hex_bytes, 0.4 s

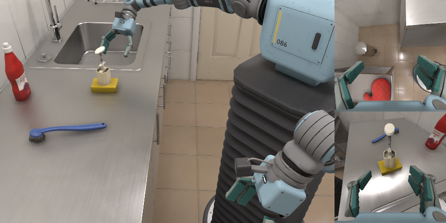R -212 604 1141, -31 59 -74, -92 0 38, 92. L 134 531 321, -42 90 -11, 5 14 99, 120. Camera 719, 0 62 78, 100 0 0

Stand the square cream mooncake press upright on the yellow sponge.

7FE8057E08008008003B7801801800800800801000
